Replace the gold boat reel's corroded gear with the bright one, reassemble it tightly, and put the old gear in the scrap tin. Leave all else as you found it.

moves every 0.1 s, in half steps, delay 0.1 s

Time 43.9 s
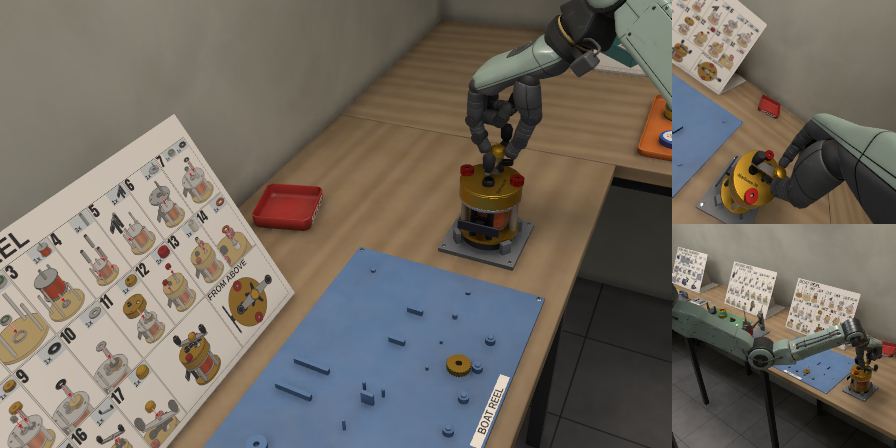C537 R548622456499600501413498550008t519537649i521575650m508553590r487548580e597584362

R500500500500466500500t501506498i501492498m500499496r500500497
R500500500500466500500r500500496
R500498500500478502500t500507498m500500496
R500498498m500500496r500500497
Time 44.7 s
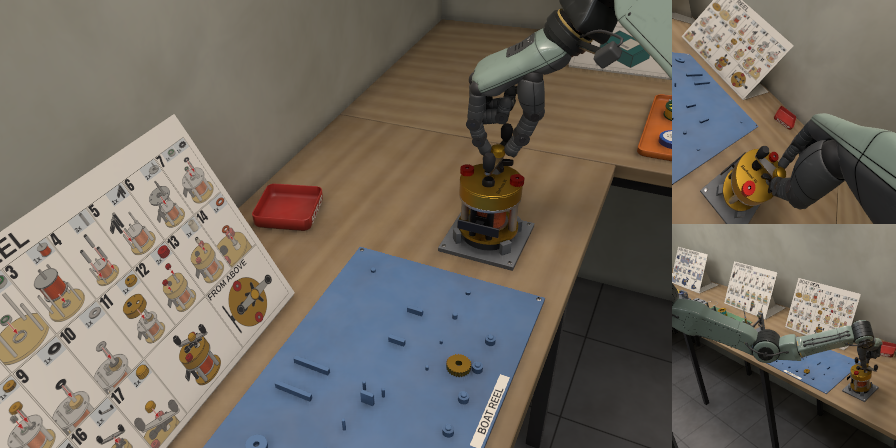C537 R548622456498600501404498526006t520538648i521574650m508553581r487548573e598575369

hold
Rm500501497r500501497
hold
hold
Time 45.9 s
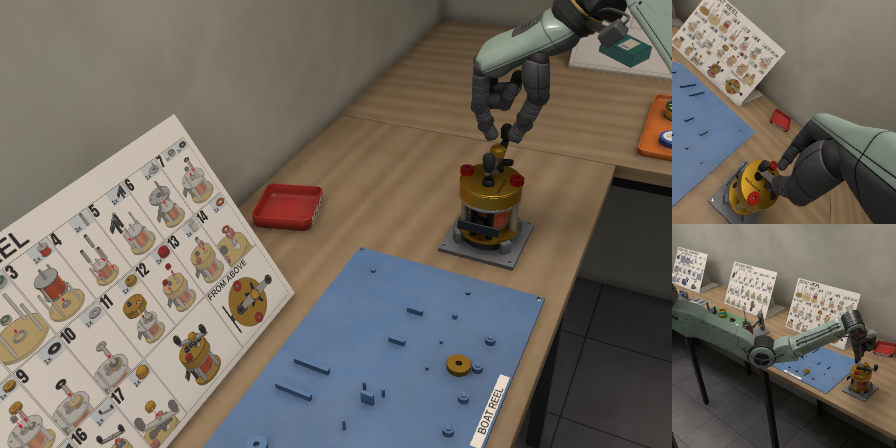C537 R548613450498600501406498535002t519540649i522570651m508552589r487548579e598582364

Rt500506500i500494500
Rt500505500i501495500
Rt500501500i500498500
R500500504500506500500t500495500i499506500
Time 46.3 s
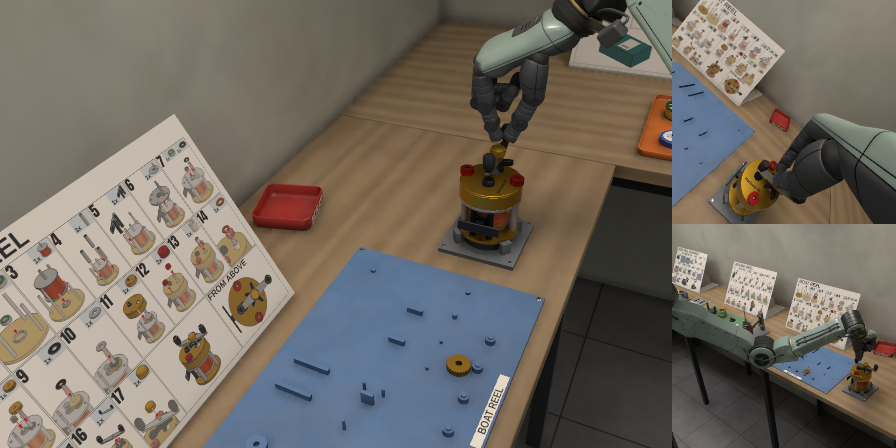C537 R548613450498600501406498535000t520547649i522564651m508552590r487548580e598582364

R501502512500512500500t500491500i499510500
R500506518500516500500t500489500i499512500
R500506522500520500500t500491500i499510500
R500504518500518500500
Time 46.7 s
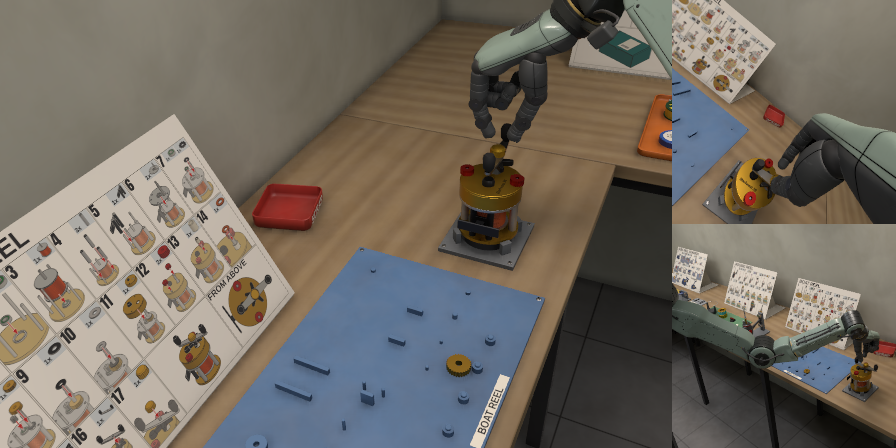C537 R548614453498600501410498544007t519537649i521575651m508552590r487548580e598582364

R501502512502512500500
R501502506502506500500
hold
hold
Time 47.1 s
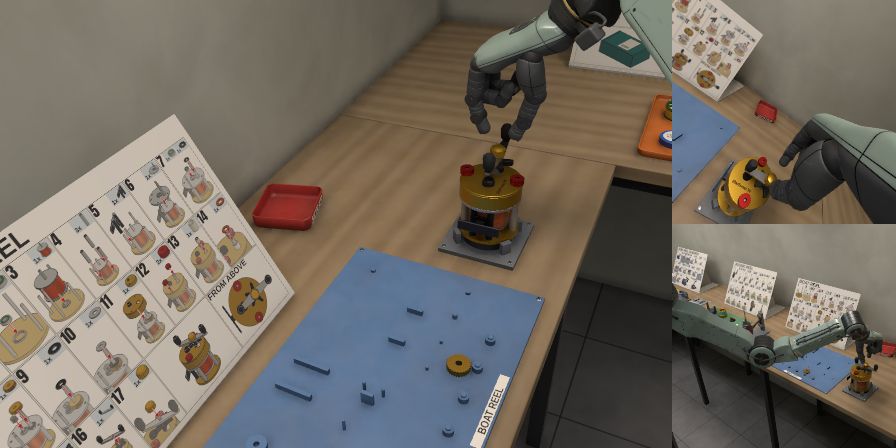C537 R548614456498600501414498551013t519534649i521579651m508552590r487548580e597582364

R500518500500500498500
R500534500
R500538500
R500530502
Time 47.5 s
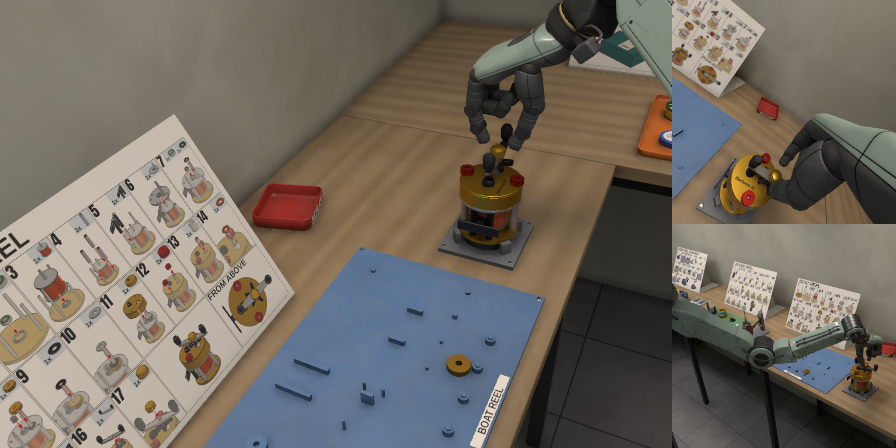C537 R548619456499600501414499552013t519534649i521579651m508552590r487548580e597583363

R500516500
hold
hold
R500500500t500505500i500495500
Rt500506500i501493500
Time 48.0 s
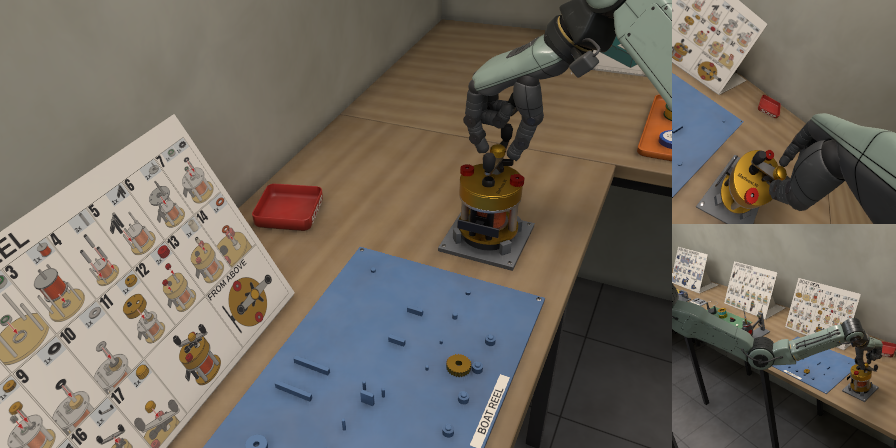C537 R548622456499600501414498552013t519534649i521579651m508552590r487548580e597584362

Rt500506500i501493500
Rt500501499i500497499
Rt500504499i500494498m500500499r500500499
Rt500508498i501490497m500499496r500500497
Rr500500496
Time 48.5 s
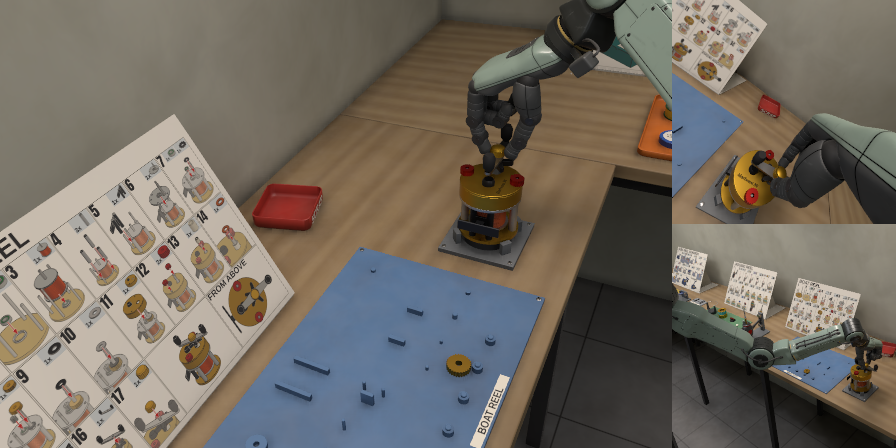C537 R548623456499600501414498552007t520537649i521575651m508552590r487548580e597584362

Rt501508498m500500496r500500496
Rm500500496r500500496
Rm500500496r500500497
Rm500500496r500501497
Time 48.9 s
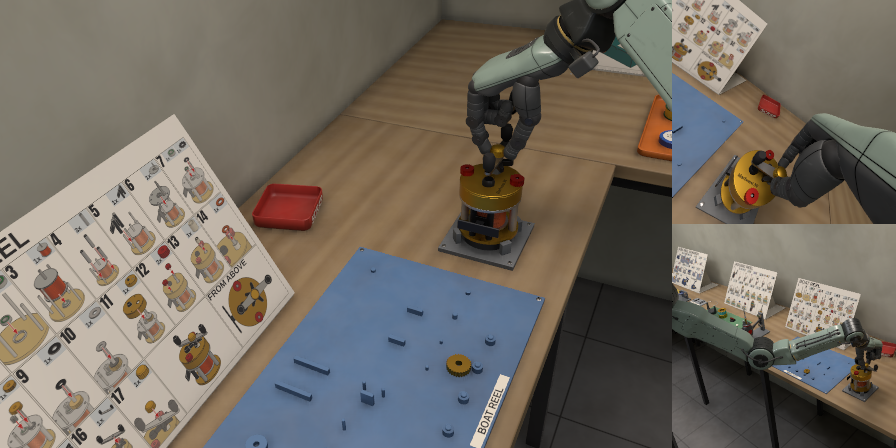C537 R548623456499600501414498552006t520538649i521574651m508552584r487548574e597584362

Rt500508498m500500496r500501497
hold
Rm500500496r500501497
hold
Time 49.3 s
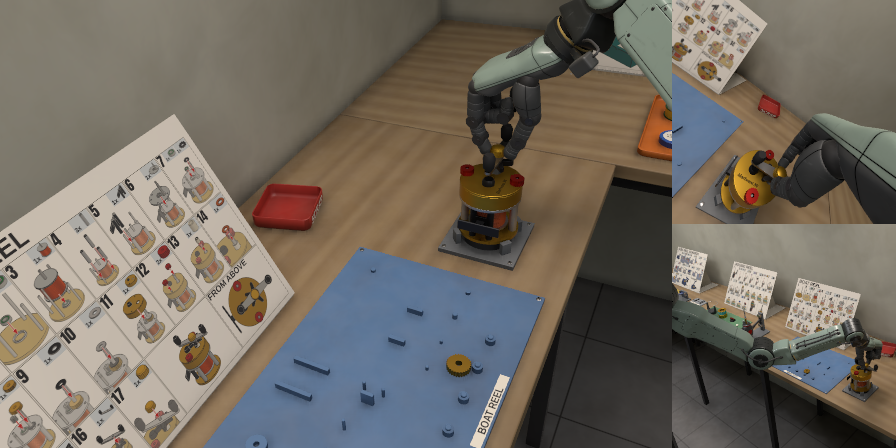C537 R548623456499600501414498552006t520538649i521574651m508552580r487549571e597584362

hold
Rm500502499r500502499
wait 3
Rt501503499i501497499m500500502r500499501
Rt500496500i500504500m500499503r500499502
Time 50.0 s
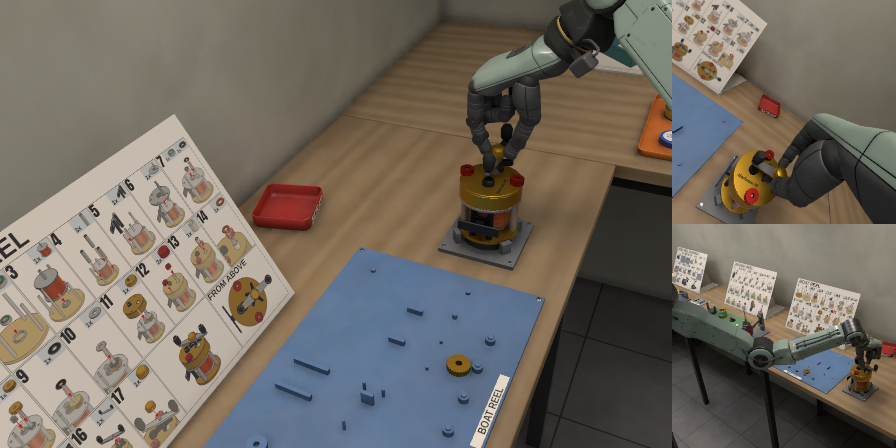C537 R548623456499600501414498552007t520538649i521574651m508554576r487552568e597584362

Rt500495500i500505500m500499503r500499503
Rm500500503r500500503
Rr500500503
Rm500500502
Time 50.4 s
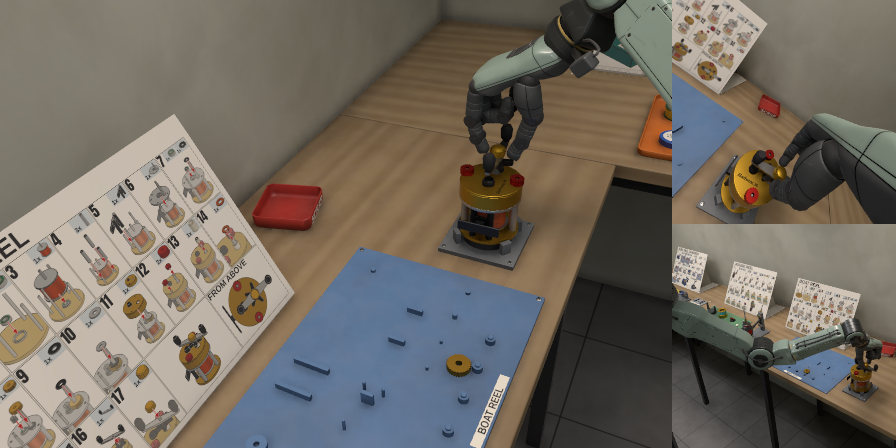C537 R548623456499600501414498552014t520533649i521579651m508553580r487551571e597584362

Rt500501500i500498500m500500502r500500502
Rt500505499i500495499m500500502
Rt501510499i501490499
Rt501512498i501488498m500500501r500499501
Rt499510498i502489498m500500501
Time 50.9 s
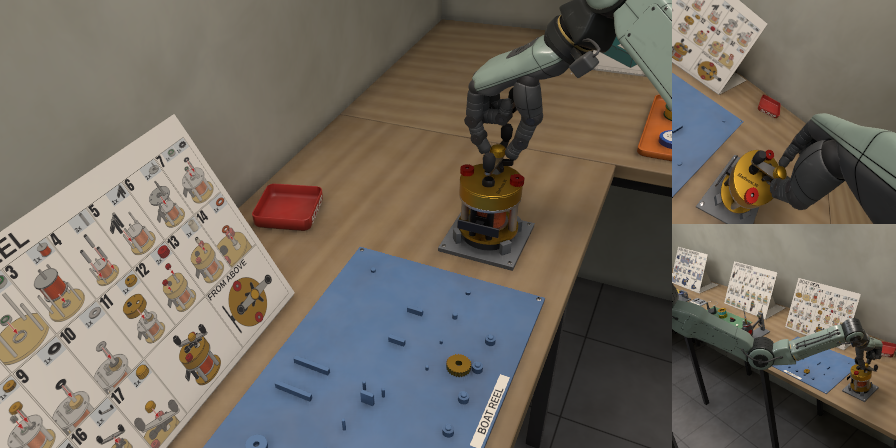C537 R548623456499600501414498552010t520536648i521576650m509553582r487551574e597584362

Rt497509498
Rt497510498i504490497
Rt496511498i504490497m500500501r500500501
Rt497511498i505489497
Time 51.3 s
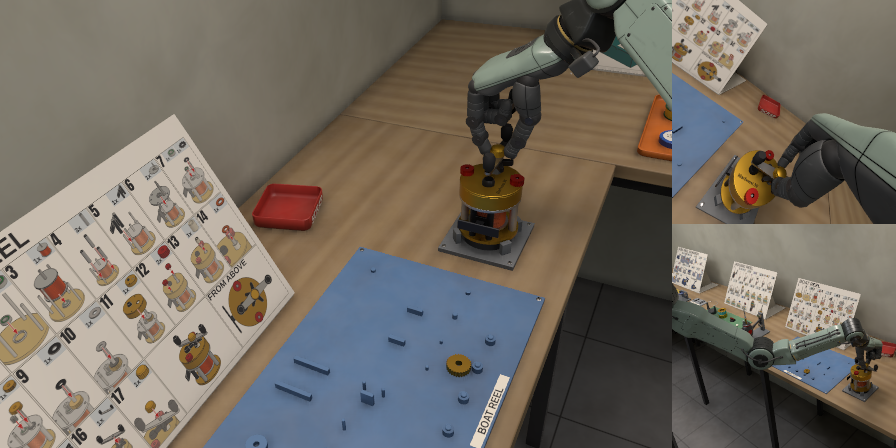C537 R548622456499600501414498552006t517539649i523574651m509553583r487550574e597584362

Rt497512498i504489497
Rt498513498i504488497
Rt499513498i502488497
hold
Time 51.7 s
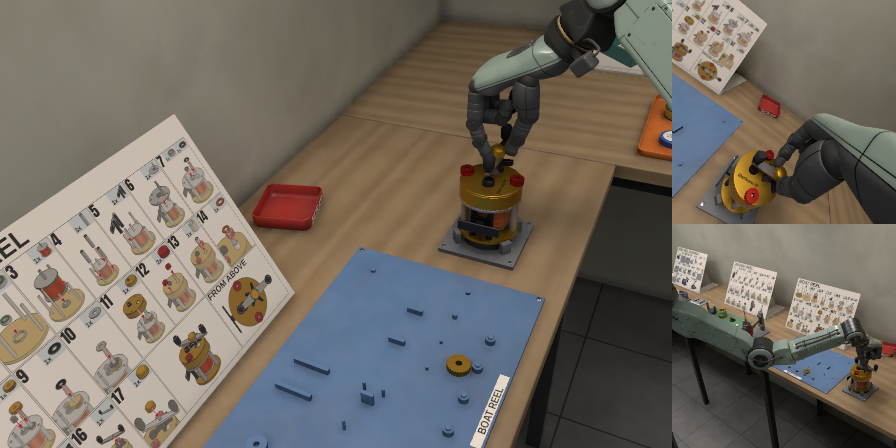C537 R548622456499600501414498552001t510542649i530571650m508553584r487550575e597584362

Rt497502500i503499500
Rt495499500i504501500
Rt496498500i504502500
Rt501495500i500505500
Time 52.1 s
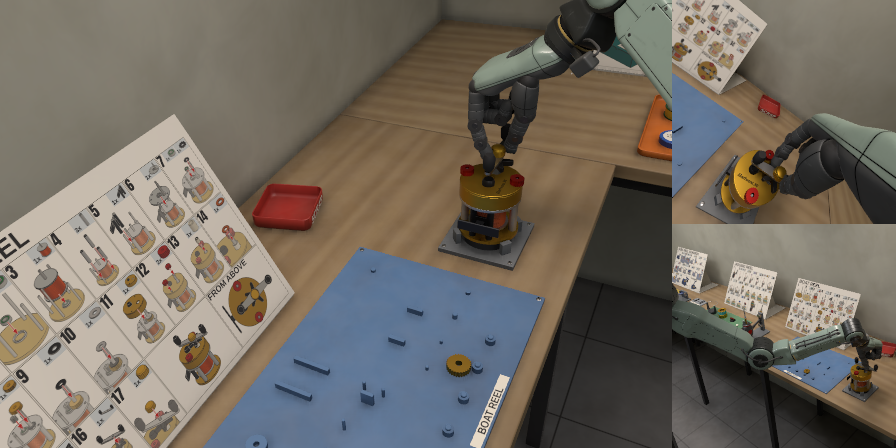C537 R548623456499600501414498552000t505544649i535569650m508553584r487550575e597584362

Rt507492500i493508500
Rt513492500i487508500
Rt513494500i487505500
Rt509500500i492499500
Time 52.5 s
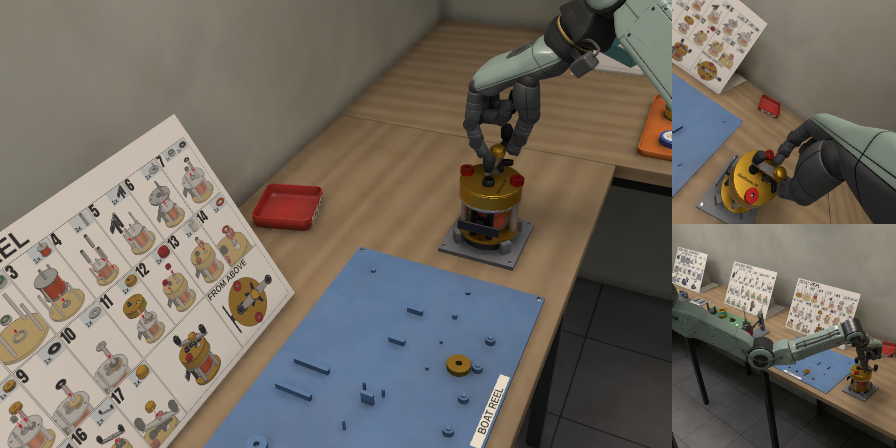C537 R548623456499600501414498552009t510537649i529576650m508553584r487550575e597584362

Rt505506499i498493499
Rt502511498i500489498
Rt499511498i501489498
hold
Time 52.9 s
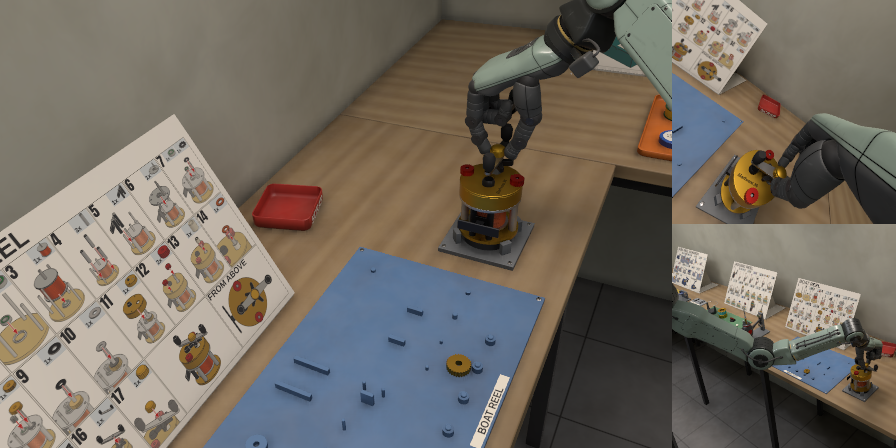C537 R548623456499600501414498552007t519538649i521574650m509553584r487550575e597584362

Rt498510498i503490498
Rt497510498i504490497
Rt496511498i505489497
Rt496512498i505488497
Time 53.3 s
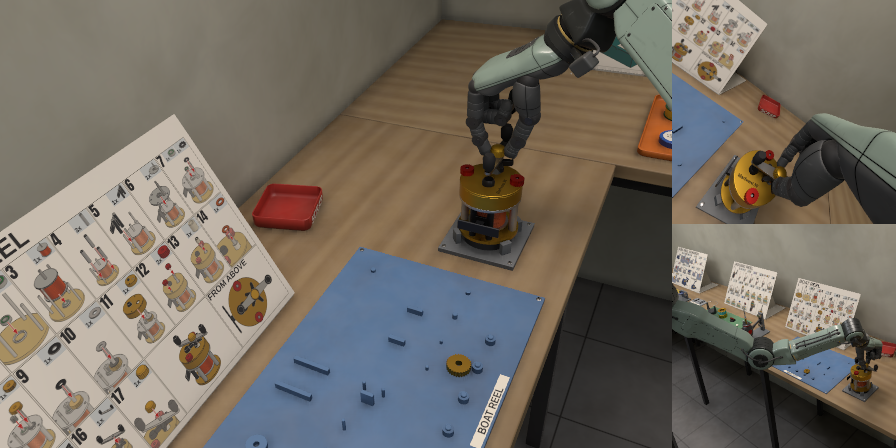C537 R548622456499600501414498552005t516539649i524573651m509553584r487550575e597584362

Rt497513498i504488497
Rt499513498i503488497
Rt500513498i501489497
Rt497503500i503498500
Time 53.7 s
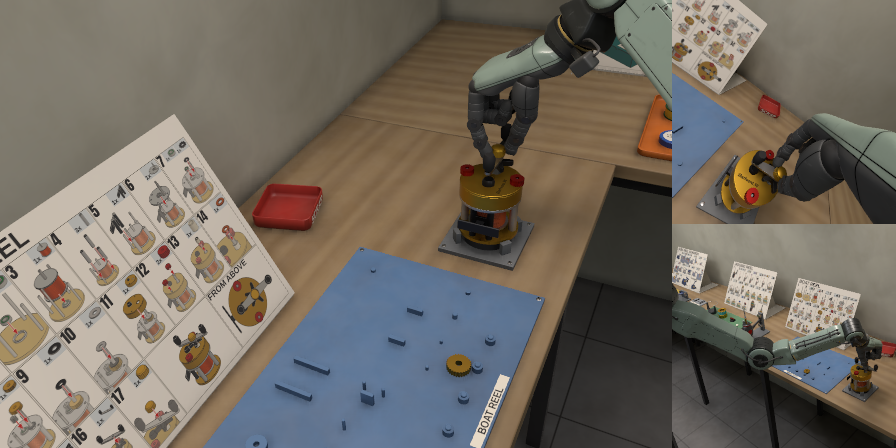C537 R548622456499600501414498552000t508543649i532569650m509553584r487550575e597584362

Rt496500500i504500500
Rt496498500i505502500
Rt499496500i502504500
Rt505493500i496507500
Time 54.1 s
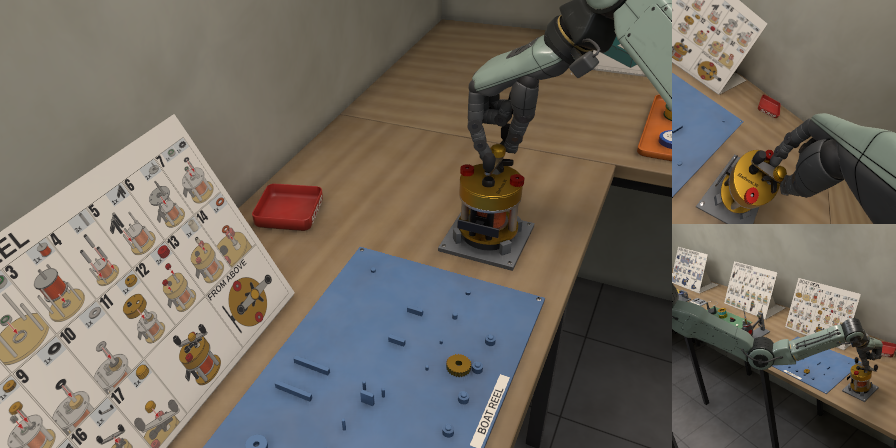C537 R548623456499600501414498552000t503543649i537569651m509553584r487550575e597584362

Rt511492500i489508500
Rt514493500i486506500
Rt511497500i490502500
Rt506504499i495495499
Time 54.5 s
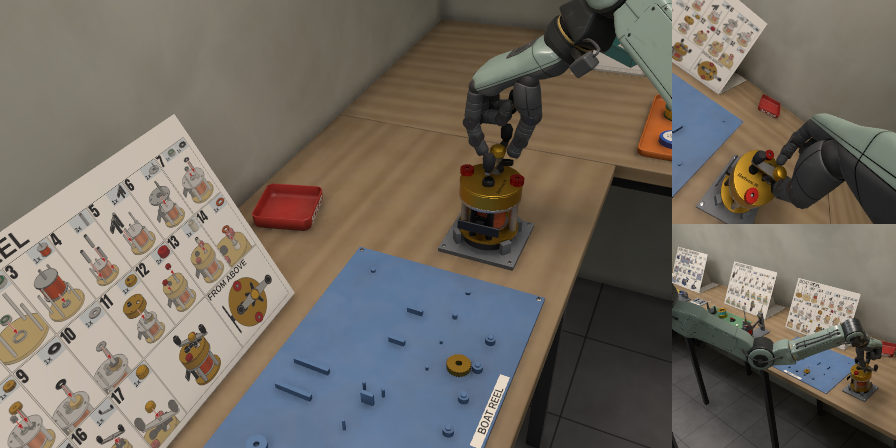C537 R548623456499600501414498552012t516535649i524578651m509553584r487550575e597584362

Rt503510498i499490498
Rt501512498i500489498
Rt499510498i502490498
Rt498509498
Rt497510498i504490498
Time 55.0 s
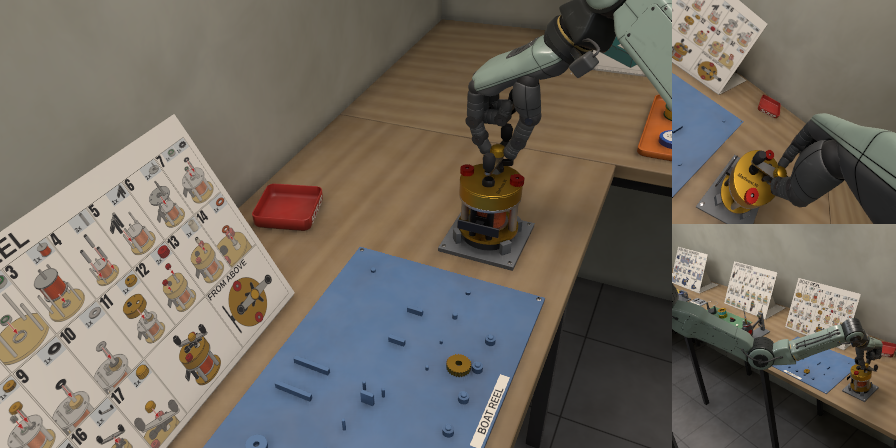C537 R548623456499600501414498552006t519538649i521574651m509553584r487550575e597584362

Rt496511498i504489498
Rt496512498i505489497
Rt496513498i504488497
Rt498513498i503488497
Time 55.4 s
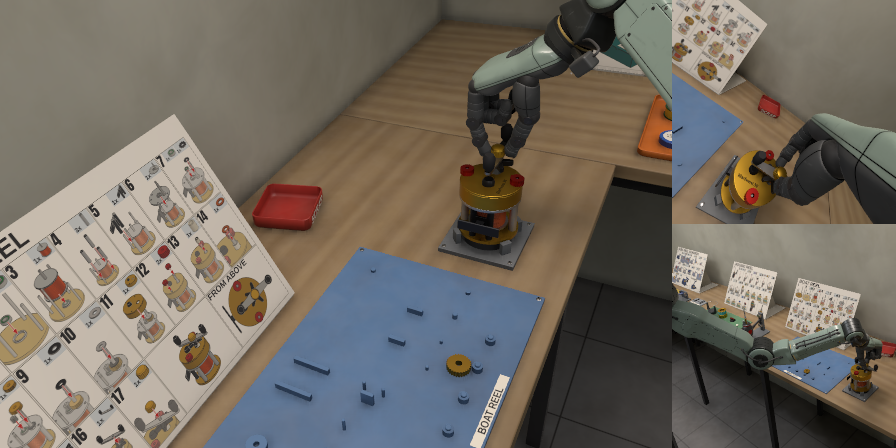C537 R548622456499600501414498552004t513540649i527572651m509553584r487550575e597584362

Rt500513498i502488497
Rt501512498
Rt497501500i503499500
Rt495498500i504502500
